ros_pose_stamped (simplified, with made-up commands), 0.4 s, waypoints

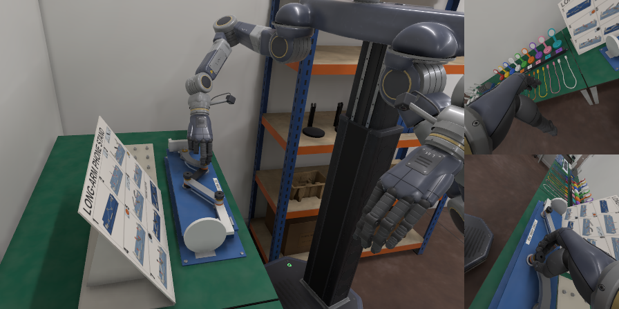R 362 -213 97, 0 0 -100, 36 93 0, 20, tips 16 29 124, 24 63 125, 6 65 125, -10 42 56, -22 42 51. L 337 398 279, 0 0 -100, -100 0 0, 96, tips 15 12 123, 21 -106 124, 4 -106 125, -13 -107 122, -28 -104 102. Base. Camera 781 628 613, -47 -75 -47, -87 50 6
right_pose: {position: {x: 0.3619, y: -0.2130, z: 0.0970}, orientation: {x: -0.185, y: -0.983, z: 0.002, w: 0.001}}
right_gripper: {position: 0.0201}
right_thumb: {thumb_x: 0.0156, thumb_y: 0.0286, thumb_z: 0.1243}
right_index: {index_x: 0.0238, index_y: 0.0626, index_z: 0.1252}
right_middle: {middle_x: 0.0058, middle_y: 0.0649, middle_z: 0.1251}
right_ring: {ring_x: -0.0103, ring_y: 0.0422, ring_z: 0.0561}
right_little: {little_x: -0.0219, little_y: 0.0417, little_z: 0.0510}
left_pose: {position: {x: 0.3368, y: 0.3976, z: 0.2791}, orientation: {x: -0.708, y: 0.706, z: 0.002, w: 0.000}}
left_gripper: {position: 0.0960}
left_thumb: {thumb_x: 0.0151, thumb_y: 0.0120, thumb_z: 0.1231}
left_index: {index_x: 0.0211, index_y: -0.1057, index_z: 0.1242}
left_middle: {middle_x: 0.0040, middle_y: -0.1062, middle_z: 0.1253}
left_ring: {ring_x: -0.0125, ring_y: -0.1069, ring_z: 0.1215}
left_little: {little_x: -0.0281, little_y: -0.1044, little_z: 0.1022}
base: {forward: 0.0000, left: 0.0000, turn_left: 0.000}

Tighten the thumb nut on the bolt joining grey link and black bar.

right_pose: {position: {x: 0.3632, y: -0.2123, z: 0.0964}, orientation: {x: -0.261, y: -0.965, z: 0.003, w: 0.002}}
right_gripper: {position: 0.0197}
right_thumb: {thumb_x: 0.0156, thumb_y: 0.0277, thumb_z: 0.1244}
right_index: {index_x: 0.0240, index_y: 0.0635, index_z: 0.1251}
right_middle: {middle_x: 0.0059, middle_y: 0.0659, middle_z: 0.1255}
right_ring: {ring_x: -0.0101, ring_y: 0.0420, ring_z: 0.0558}
right_little: {little_x: -0.0215, little_y: 0.0418, little_z: 0.0508}
left_pose: {position: {x: 0.3375, y: 0.3980, z: 0.2790}, orientation: {x: -0.708, y: 0.706, z: 0.002, w: 0.000}}
base: {forward: 0.0002, left: -0.0002, turn_left: 0.000}
